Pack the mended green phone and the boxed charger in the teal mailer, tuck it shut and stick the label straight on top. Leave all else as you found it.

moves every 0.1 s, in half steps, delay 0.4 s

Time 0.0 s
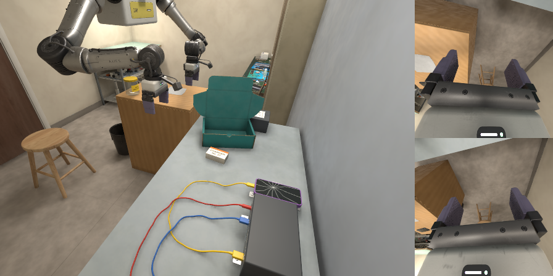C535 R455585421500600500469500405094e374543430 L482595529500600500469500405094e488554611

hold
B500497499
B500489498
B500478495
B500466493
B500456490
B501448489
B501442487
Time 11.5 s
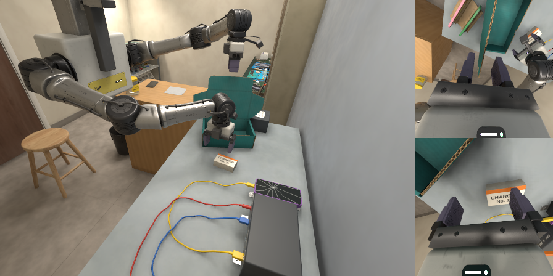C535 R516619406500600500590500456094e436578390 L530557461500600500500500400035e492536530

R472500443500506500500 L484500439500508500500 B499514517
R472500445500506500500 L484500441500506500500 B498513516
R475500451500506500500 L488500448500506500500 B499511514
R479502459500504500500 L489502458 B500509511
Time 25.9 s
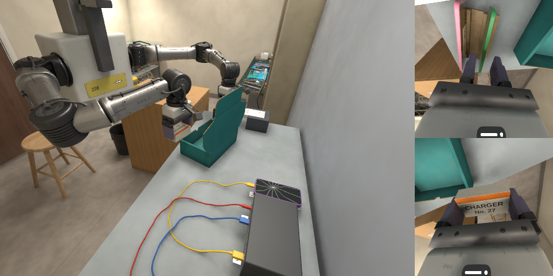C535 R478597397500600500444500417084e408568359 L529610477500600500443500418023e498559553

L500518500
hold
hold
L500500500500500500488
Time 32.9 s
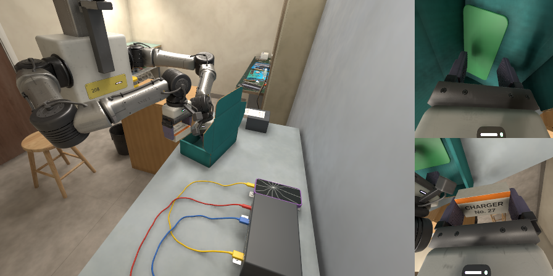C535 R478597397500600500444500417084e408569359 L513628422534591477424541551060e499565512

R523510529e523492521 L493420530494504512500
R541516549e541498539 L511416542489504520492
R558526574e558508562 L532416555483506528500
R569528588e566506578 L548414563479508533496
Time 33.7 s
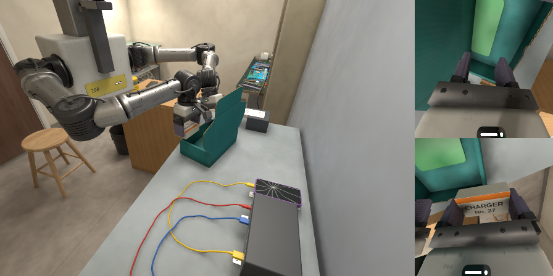C535 R491603415500600500444500417084e420569371 L516598437511592463419530550045e501555533

R523510527 L578440552477508535500
R510504508 L583458542479510535500
R502500498 L581490522481508533500
L574516504481506529500
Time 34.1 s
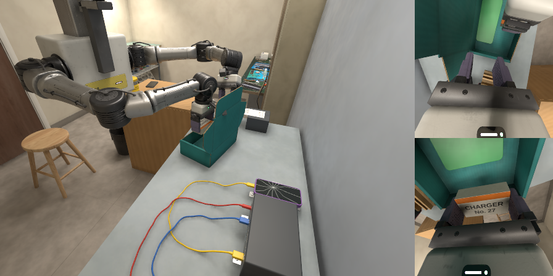C535 R502608429499600500444500417084e430570389 L531582450485584448416516552036e499556544

L556532494485506524500
L536532491490504516497
L516522490496502508500
hold
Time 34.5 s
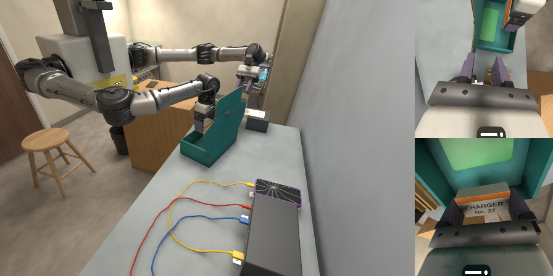C535 R503608429500600500444500417084e431570390 L548580455463570438416504555036e501560535

hold
hold
hold
hold
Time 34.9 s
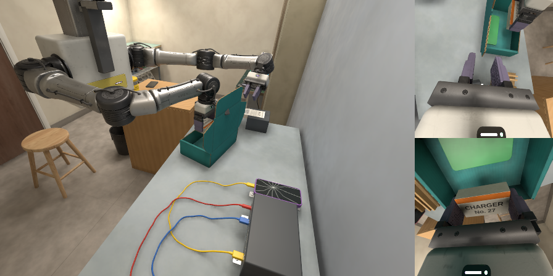C535 R503608429500600500444500417084e431570390 L551584454458565437417502556033e501563525

R500516500
R500534500
R500562500
R500580500
R498582500
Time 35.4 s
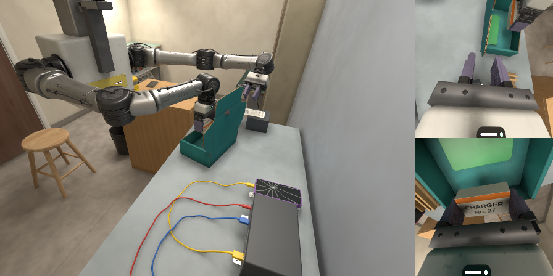C535 R503608429500600500444500417084e431571390 L551584454458565437417501556033e501563525

R500566500
R500542500
R500522500500500498509e498506498 L502500500
hold
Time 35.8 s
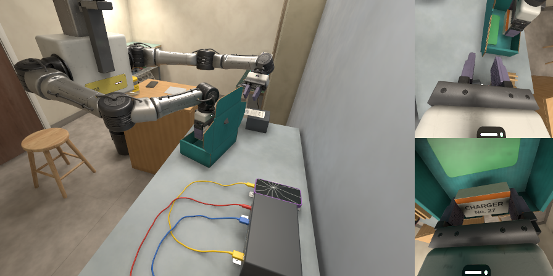C535 R503622429500600500444500417084e430579391 L551584454459566437417501556033e501563525

R502502498500500500500
hold
hold
hold
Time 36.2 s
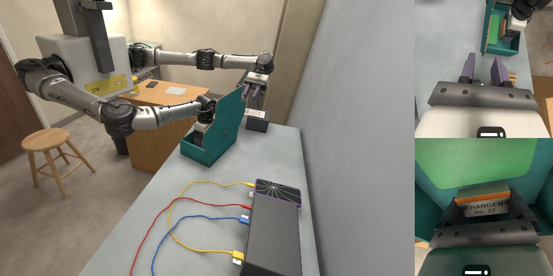C535 R502630429500600500444500417084e430581391 L551584454459566437417501556033e501563525

hold
hold
R500486500
R500470500
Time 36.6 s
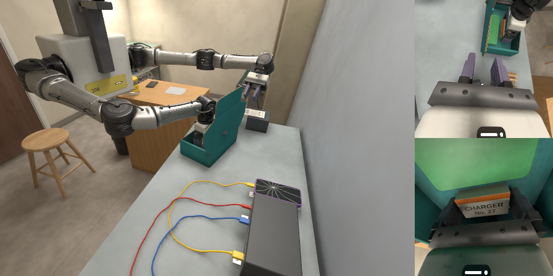C535 R503631429500600500444500417093e430582392 L551584454459566437417501556033e501563525

R500446500
R498426498500496500488
R494410490500484498500
R489404482500470496477
R479406467500452494500e481448453
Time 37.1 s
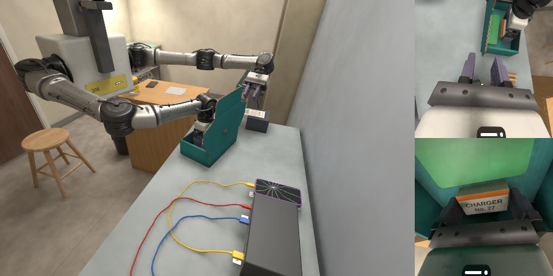C535 R503626429500600500444500417093e430579391 L551584454459566437417501556033e501563525

R473406455502436494477e472446443
R472408441502428492500
R472412435500426492485
R478420427500426492500
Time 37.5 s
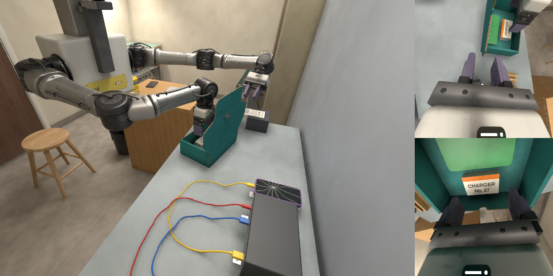C535 R500605425503600501463502407074e428569384 L551584454459566437417501556033e501563525

R486430420502426492488
R499446410502426492500
R511458402500426492493
R525478403500428492500
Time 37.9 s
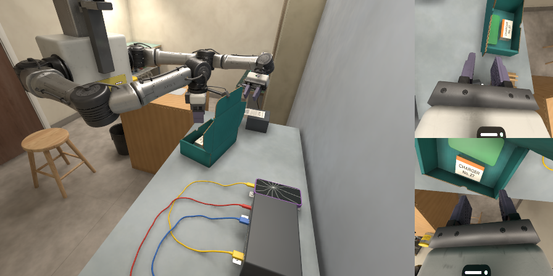C535 R495588414508600504509503400050e421560372 L551584454459566437417502556033e501563525

R535492411500434492500 L500500500
R532502435500450494500
R523504459500466494500
R513504482500482496500
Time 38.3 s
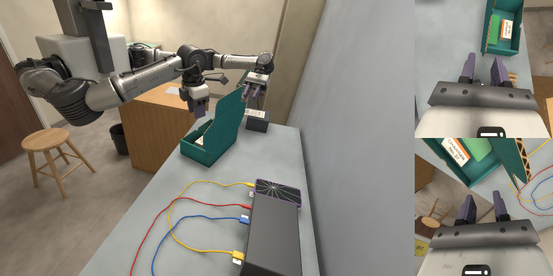C535 R495577394510599510559502420034e416556367 L551584454459566437417502556033e501563525

hold
R502500500498500500500
R500500500
R500502500500500500494 L500502498500500500496
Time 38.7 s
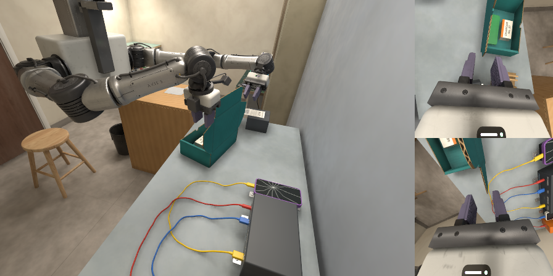C535 R501577381511598515583499444034e418555370 L551584454459566437417501556033e501563525

R500510502500502500500 L496506494
R502520504500502500485e496504496 L490514488500500500486
R504534506 L485522482
R506542506500500500494 L481530473500498500496
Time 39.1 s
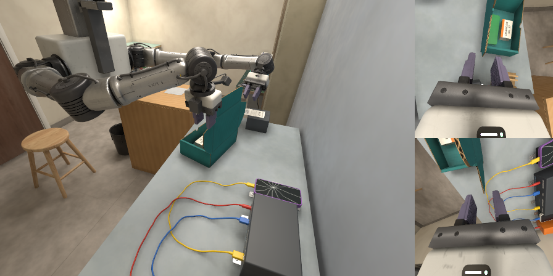C535 R501577381511598514583499444034e418555370 L551584454459566437417501556033e501563525

R506546506 L479532471e502514504
R506542506 L481528473e500510502
R504532504 L489518480
R502520504 L492514488
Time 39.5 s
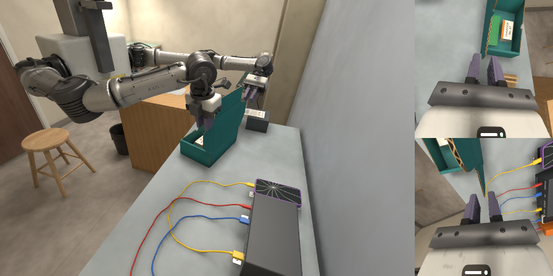C535 R502582382511598514582499443016e418557369 L549587450459566437417502556016e501566526

R500508502
hold
R500500500 L500500500
R502498500500500500484 L500500500500500500484
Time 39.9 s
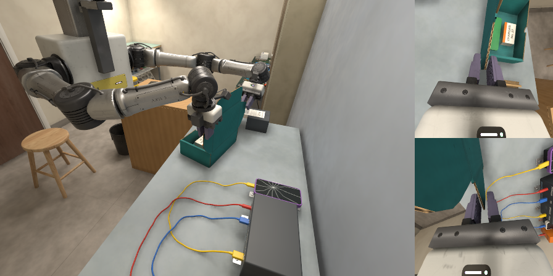C535 R503590383511598514582499443016e418561369 L545593445459566437417501555016e501567526

hold
R500500500
L500500500
hold
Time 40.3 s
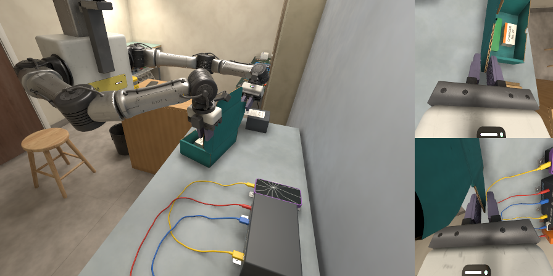C535 R503591383511598514582499443016e418562369 L545593445459566437417502555016e501568526

hold
hold
hold
R498500502500512500500 L498500500500490500500
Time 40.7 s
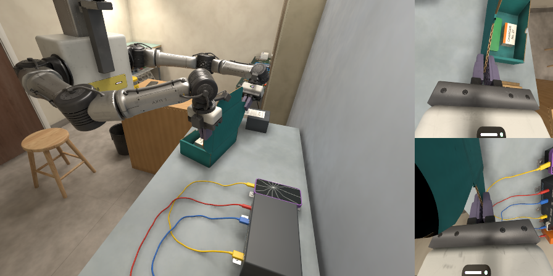C535 R503591383511598514582499443002e418562369 L545593445459566437417501555002e501568526

R494500506500524500500 L494500502500478500500
R488500512500542500500 L486500506500458500500
R483500520500558500500 L480500507500442500500e489494608
R485500524500566500500 L474502507500434500500
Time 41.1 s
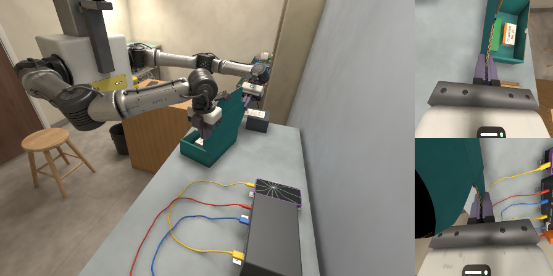C535 R503591383511598514581499441002e418562369 L545593445460566436415501553002e501568528

R487500526500566500500e490500490 L474502505500434500500
R491500524502564500500e494496494 L476502501502438500500
R493500522502558500500 L476502499502444502500
R495500520500554500500 L478502497502448502500
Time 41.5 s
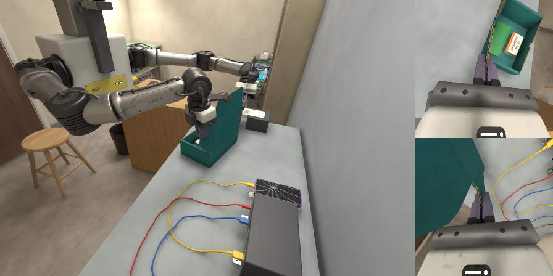C535 R500591387516598508553499415002e415564365 L541593446488565425401501517002e499567547

R497500520500550500500 L480502495502452502500
R499500520502550500500 L482502493502452502500
R503500520502552500500 L482502489502448502500
R505500522500558500500 L482502485502442502500
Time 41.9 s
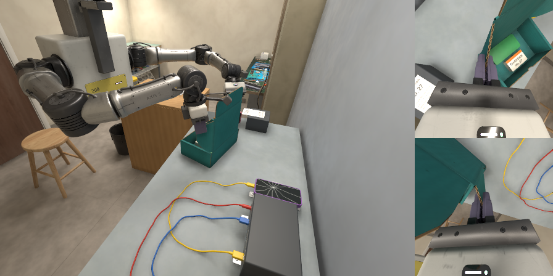C535 R498591391519598501512499401002e414563364 L536593446521564426404501474002e497560556

R507500524500564500500 L482502483500438502500
R503504524498558494500e514494514 L480506485496444498500
R497508524494548486500 L480510491490452490500e509510452
R487514524487530476500 L478516501485470480500e505524480
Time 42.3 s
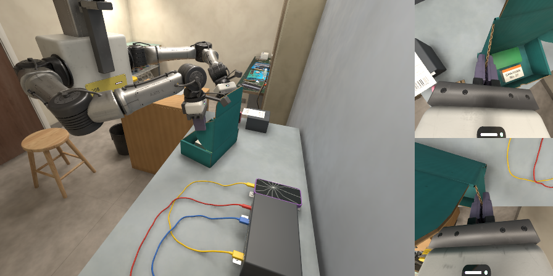C535 R499591396518598494473500404002e417563367 L532593445548564440421501439002e498558553

R477522521481514467500 L476522509479486471500
R473528521477504463500 L476528515477494467500
R473530519475500463500 L475530517475498465500
R475532517475500463500 L480530515477498465500
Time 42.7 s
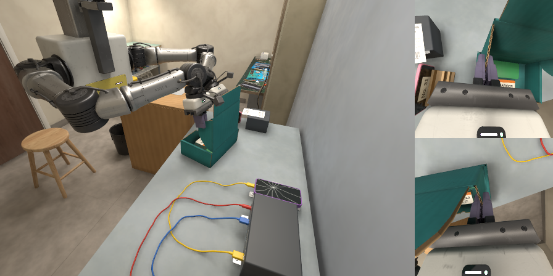C535 R498593401525595483441500419002e417564368 L528595443571554455446500416002e499561545

R478530515479500467500 L482530513479498467500e492550508
R484526512483500473500 L488524510485500476500
R490516506488500484518 L492516506490500484500
R496508504494500492500
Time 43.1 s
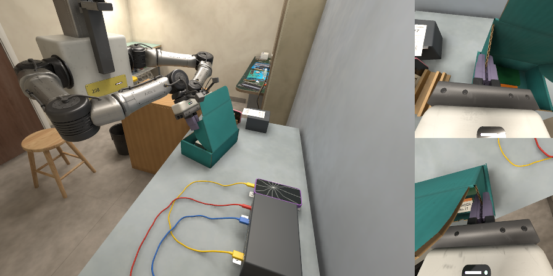C535 R493599405549580466440502420002e413568363 L523600446582525449448497415002e498574549

hold
hold
hold
L500502502
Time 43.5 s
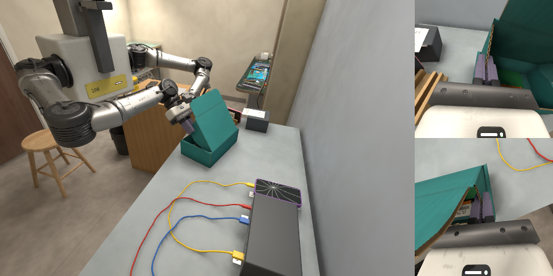C535 R490602406559569459440503420002e411571362 L521604448584508447447497415002e497580550

hold
hold
L500502500500498500500
hold
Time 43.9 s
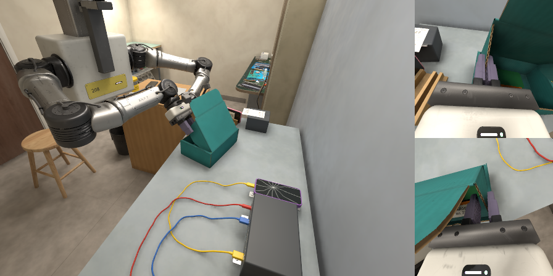C535 R490602407559569459440503420020e411571362 L521604447584509447447497415002e497580550

hold
R492492504
R482480511500498500507
R467462519500492504500
R457448523498482510516
R455432521495466520500
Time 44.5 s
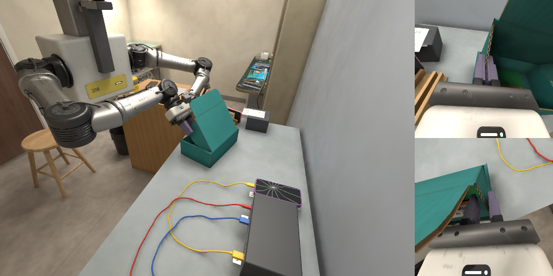C535 R490602407559569459440503420020e411571362 L521604447584509447447497415002e497580550

R462424515495452530524e475434477 Le500500496
R482416507493442536500
R504414504493436536516
R530420503493436538500
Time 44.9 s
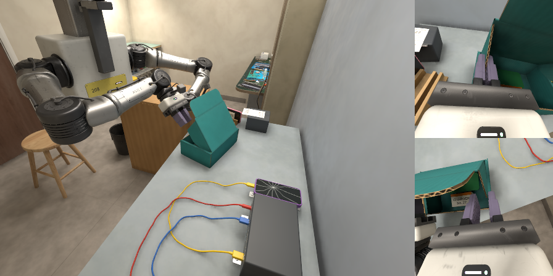C535 R482591411559573466452498412027e409564359 L521604447584509447447497415002e497580550

R550430505493436538508
R568448514493434538500
R575466518493434536508
R581488520493436536500
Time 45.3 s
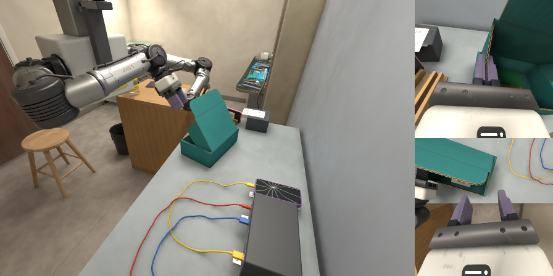C535 R483572412546588488503485401056e407551359 L521604447585509447447497415002e497580550

R581506522491438534504
R573520522491444530500
R563526522493450528500
R552528518493458524500
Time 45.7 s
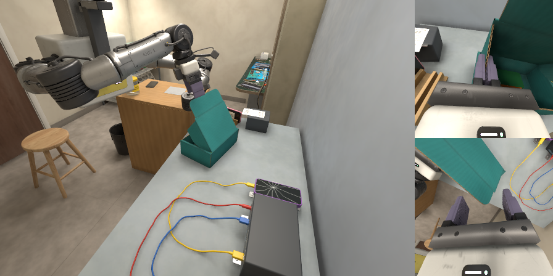C535 R497566416526597500546487412068e419544373 L521604447584509447447497415002e497580550

R538522513493468518500
R524516507496480510500
R510510502496490504500
hold
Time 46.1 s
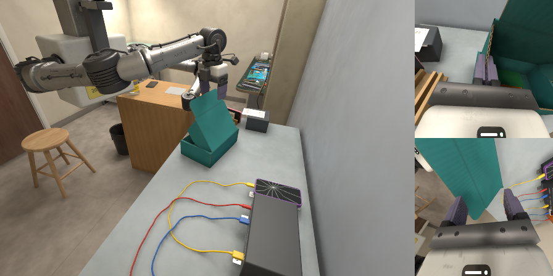C535 R511570420505600502577498436072e432544398 L521604447584509447447497415002e497580550

hold
hold
R494506504
R488514510
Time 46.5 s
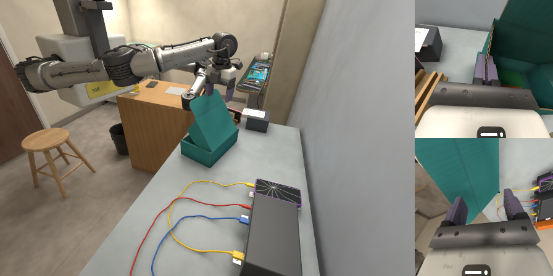C535 R514572421500600500583500444072e435544408 L521604447584509447447497415002e497580550

R477522517
R471528521500502500500
R469534521e487518456
R471540519
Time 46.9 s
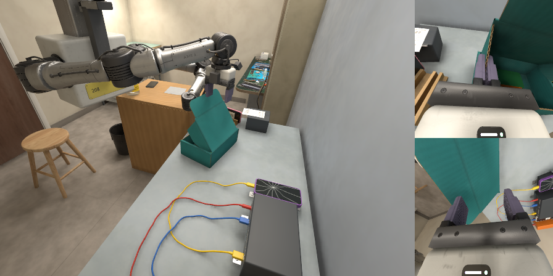C535 R513574422500600500583500444072e435545405 L521604447584509447447497415002e497580550

R480548515
R486552512
R494554504
R502552500
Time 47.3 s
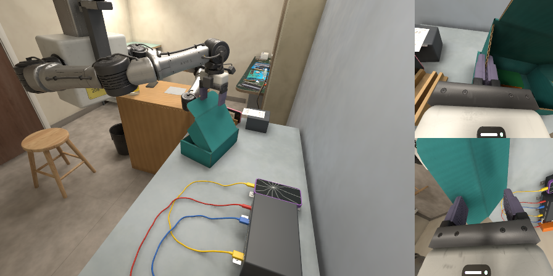C535 R506581427501600500582499443071e432549396 L521604448585507447447497415002e497580550

R506544496
R506534496 L502500500502500502518
R504520496
hold
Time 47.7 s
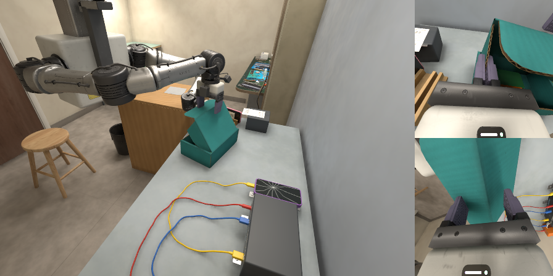C535 R506590427500600500582500443072e432555393 L521604448585507447447497415002e497580550

hold
L500500500
R502504498
hold
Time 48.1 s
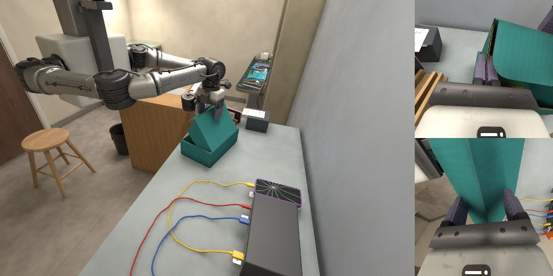C535 R506594427500600500582500443072e432557393 L521604448584508447447497415002e497580550

hold
hold
hold
L490498508
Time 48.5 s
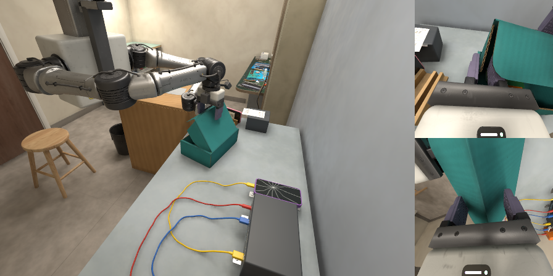C535 R506594427500600500582500443072e432557393 L521604448584508447447497415020e497580550

L478498515502500502503
L463498525508504504500
L457496531516508508506
L467498531532516517500e495456544
L483500528545524523504e495432548
L499500526553532530500e491418546
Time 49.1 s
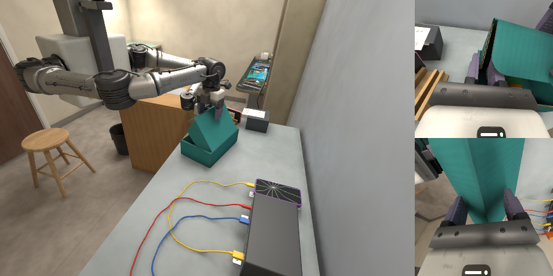C535 R506594427500600500582500443072e432557393 L517604450584510447447498415020e496580553

L505500526555536534505
L509500524549536535500
L511500522545536535505
L515500522541536535500
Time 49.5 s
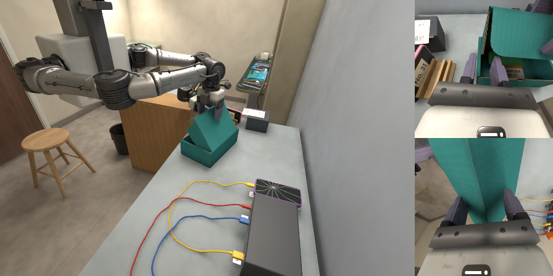C535 R506594427500600500582500443072e432557393 L512604457570540441432513427030e495567562

L517500521537538535500
L522500517535540535506e505480482
L526502511533548535500e513498468
L530504505527554535507
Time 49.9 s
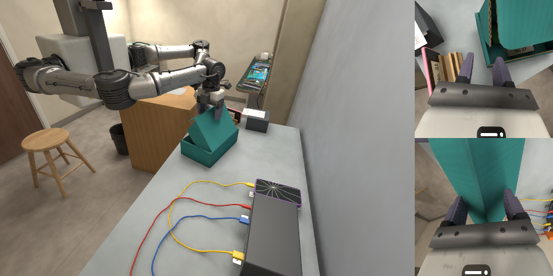C535 R506594427500600500582500443072e432557393 L514603461545571445415515450040e492553567

L534506491519562531500
L537508477509568524506
L533512463496570512500
L527516459486566500500
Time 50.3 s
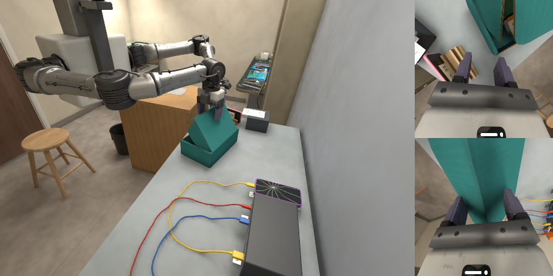C535 R506594427500600500582500443072e432557393 L519604464508590457402500481050e494550561

L519526457482558489500e510526448
L509532460482546485500
L501536468486528488500
L497538480492514492500
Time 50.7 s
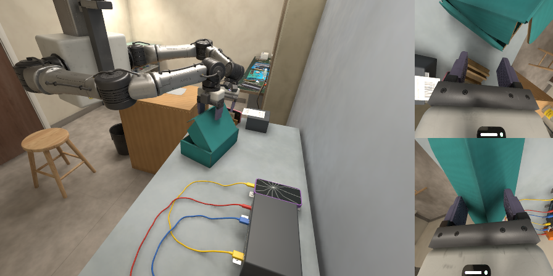C535 R506594427500600500582500443072e432557393 L526606459476590464405487529059e499557546

L496534490
L498526496
L500518500
L500512500
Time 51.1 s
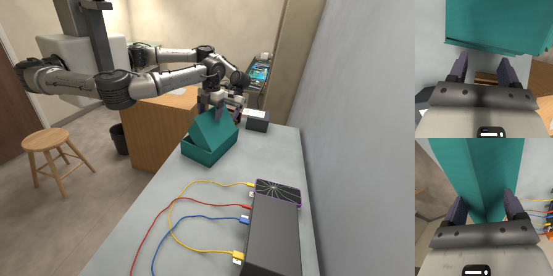C535 R506594427500600500582500443072e432557393 L528613451473588462418499557059e500562539

hold
hold
R500508498
R498518498
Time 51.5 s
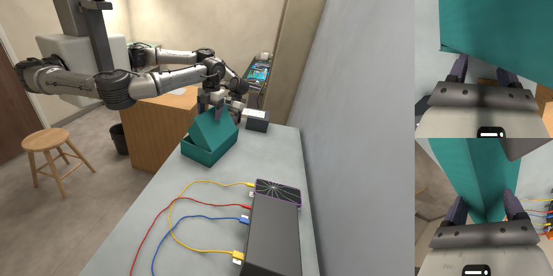C535 R506594427500600500582500443072e432557393 L528617450473588461418500557059e500564539

R494530500
R492536500
R492540500498500496500
R494542500494500492500e493514482
